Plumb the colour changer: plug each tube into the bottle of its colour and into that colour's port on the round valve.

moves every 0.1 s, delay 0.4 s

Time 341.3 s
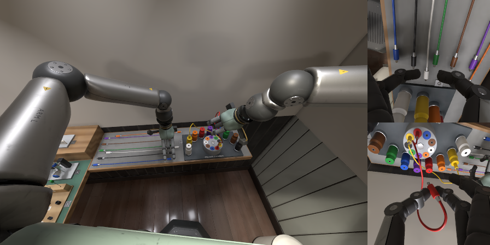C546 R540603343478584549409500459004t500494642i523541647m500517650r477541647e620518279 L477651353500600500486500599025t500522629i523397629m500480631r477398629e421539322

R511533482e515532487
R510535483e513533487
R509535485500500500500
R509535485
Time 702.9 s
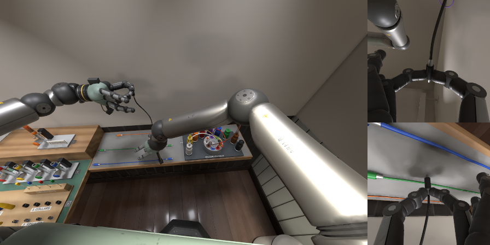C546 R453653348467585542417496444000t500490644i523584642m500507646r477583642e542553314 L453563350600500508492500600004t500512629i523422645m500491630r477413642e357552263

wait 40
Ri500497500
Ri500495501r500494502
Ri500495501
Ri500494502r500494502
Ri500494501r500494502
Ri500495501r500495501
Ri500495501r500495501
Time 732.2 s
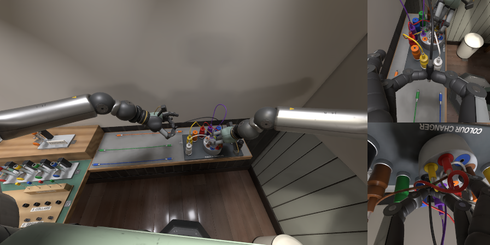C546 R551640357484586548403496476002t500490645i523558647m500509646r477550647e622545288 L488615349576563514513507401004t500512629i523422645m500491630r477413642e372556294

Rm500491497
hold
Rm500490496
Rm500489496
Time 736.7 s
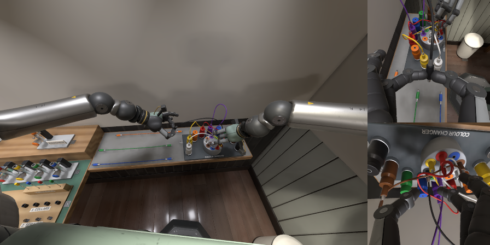C546 R553627350484586548403495476030t500475645i523558647m500522647r477550647e626538280 L488615348576563514513507401004t500512629i523422645m500491630r477413642e372555293

R477461479497507510500 L500499499
R462471485497508513500
R452481491497509516500
R448489494497509515500
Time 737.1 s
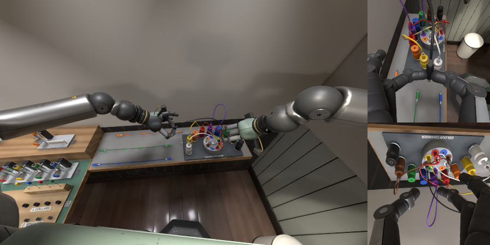C546 R556607338481586548403491478030t500475645i523558647m500523647r477550647e633532268 L488615349576563514513507401004t500512629i523422645m500491630r477413642e372556293

R447494495497508514500e477489530
R447499496497507514500e472491532
R447503496498507513500e469494535
R447504496498507512500
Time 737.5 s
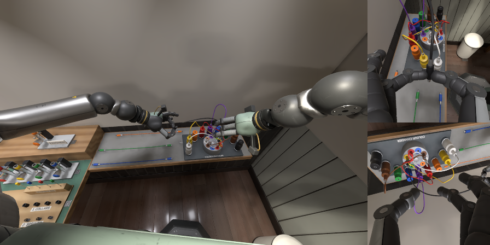C546 R542595332471583547404472490030t500475645i523558647m500523647r477550647e630526269 L488615349576563514513507401004t500512629i523422645m500491630r477413642e372556294

R448505498498506511500
R455508507498505509500
R466510516499504507500e474511524
R479511524500502505500e484514516
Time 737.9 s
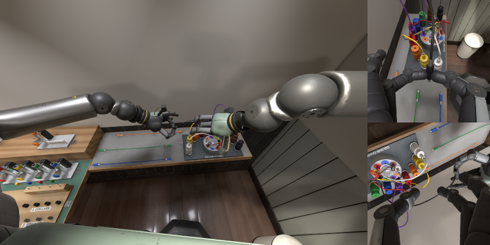C546 R518594330460578548411454502030t500475645i523558647m500523647r477550647e618521283 L488615349576563514513507401004t500512629i523422645m500491630r477413642e372556293

R490512526
R495511520
R495510512
R496506505
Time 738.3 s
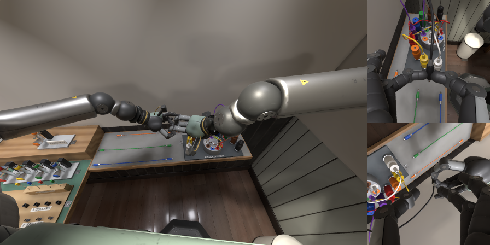C546 R498598334454574549419442511030t500475645i523558647m500523647r477550647e604523297 L488615348576563514513507401004t500512629i523422645m500491630r477413642e373556293

R499501501
hold
hold
hold
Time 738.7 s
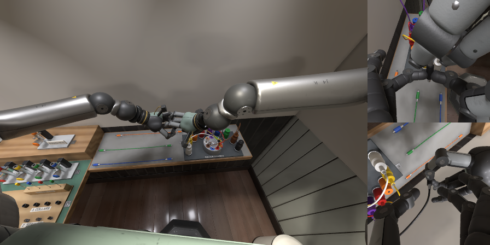C546 R494602342453573549420441511030t500475645i523558647m500523647r477550647e600528301 L488615348576563514513507401004t500512629i523422645m500491630r477413642e372556293

hold
R501500498
hold
hold
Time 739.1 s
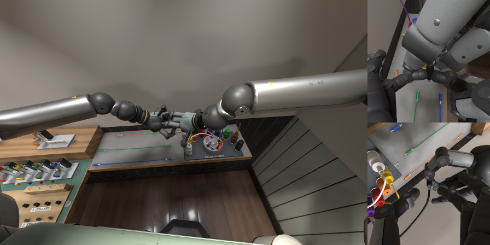C546 R493603343453573549420441511030t500475645i523558647m500523647r477550647e600529302 L488615348576563514513507401004t500512629i523422645m500491630r477413642e372556293

hold
R502499499i500485501r500491500
hold
Ri500487500
Ri500493499
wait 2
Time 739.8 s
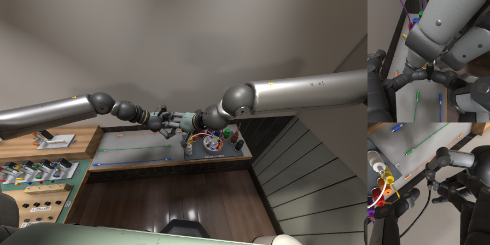C546 R494604343453573549420441511030t500475645i523551647m500523647r477546647e600529301 L488615348576563514513507401004t500512629i523422645m500491630r477413642e373556293

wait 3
R497502502499500500500
R494504506498500500500
R494505507498500500500
R495505507498500500500
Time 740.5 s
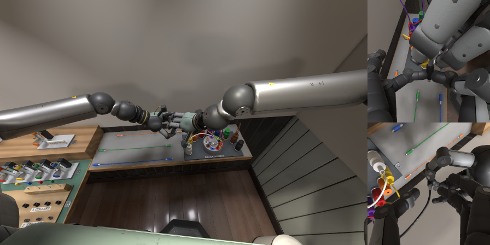C546 R494604343453573549420441511030t500475645i523541646m500523647r477541647e600529301 L488615348576563514513507401004t500512629i523422645m500491630r477413642e373556293

R497505505
R499503502
R500501500
hold
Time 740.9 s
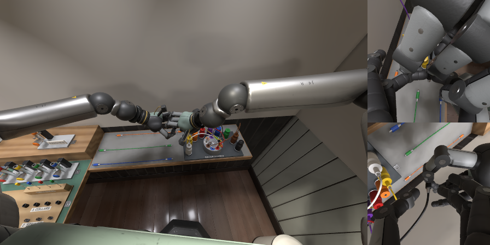C546 R492606346453574547420441512030t500475645i523541646m500523647r477541647e598530303 L488615348576563514513507401004t500512629i523422645m500491630r477413642e373556293

hold
hold
hold
hold
Rt500515500m500491501
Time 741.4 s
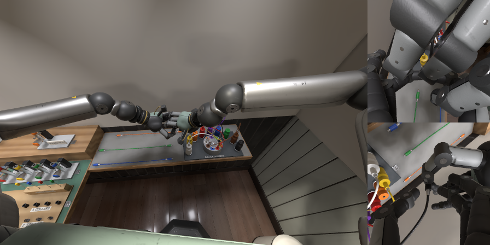C546 R491607347453575547420441513030t500475645i523541646m500523647r477541647e596532304 L488615348576563514513507401004t500512629i523422645m500491630r477413642e373556293

Rm500490500
Rm500489499
Rm500489498
Rt500506499
Rt500508498m500492498
Rt500510497m500488496
Rt500512496m500485495
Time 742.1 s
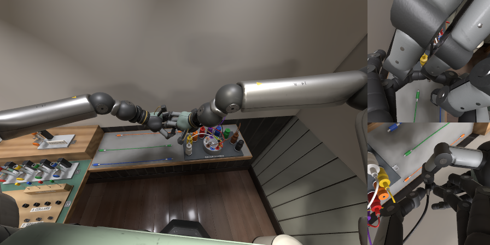C546 R491607347453575547420441513010t500487646i523541646m500514647r477541647e596532304 L488615348576563514513507401004t500512628i523422645m500491630r477413642e373556293

Rt500512494m500484493
Rt500513493m500483492
hold
hold
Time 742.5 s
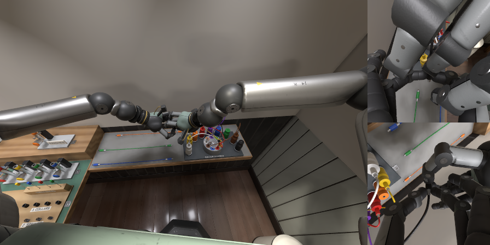C546 R491607347453575547420441513004t500489646i523541646m500511647r477541647e596531304 L488615348576563514513507401004t500512628i523422645m500491630r477413642e372556293

hold
hold
hold
Rt500506497i500551491m500489495r500551490
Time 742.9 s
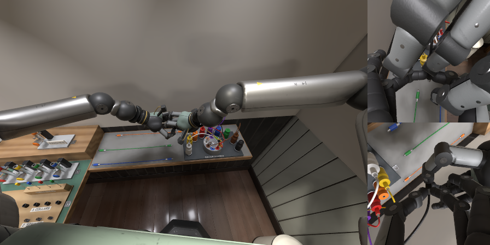C546 R491607347453575547420441513002t500490645i523541646m500509647r477541647e597531304 L488615348576563514513507401004t500512629i523422645m500491630r477413642e372556293

Rt500513494i500554488m500479490r500555488
Rt500520490i500538490m500470483r500538491
Rt500515492i500510496m500474486r500524492
Rt500513493i500506497m500474487r500520492 Lt500483487i500502502m500526475
Rt500509496i500507497m500480491r500521491
Rt500505498i500509495m500487495r500523490
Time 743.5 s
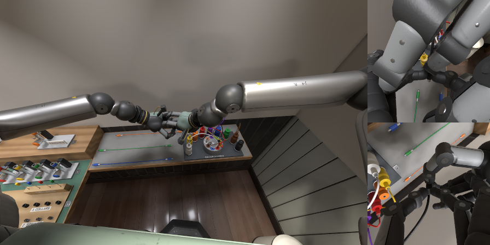C546 R491607347453575547420442513002t500491645i523576645m500511647r477562649e597532304 L488615349576563515514507401004t500513629i523420643m500491630r477413642e372556293

Rt500503498i500512493m500489496r500526488 Lt500482486i500506503m500526477
R498497499501499501500t500504498i500513492r500527487
Ri500514492r500528486
Rr500528486 Lm500524480
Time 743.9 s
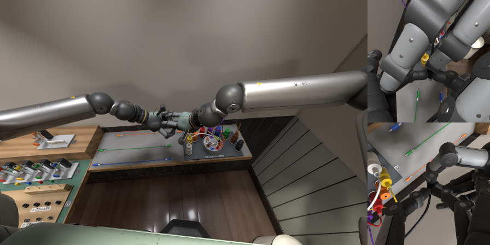C546 R491608347454575547420442514001t500492644i523579645m500511647r477565650e597531304 L487615349576563515514507401005t500514631i523417642m500492630r477413642e372555292

Rm500489496 Lt500482487m500520487
Rt500507498m500487495r500522489 Lt500482488
Rt500507497i500507495m500486494r500521490 Lt500483488
Rt500509496i500506496m500485493r500520490 Lt500483487m500521484
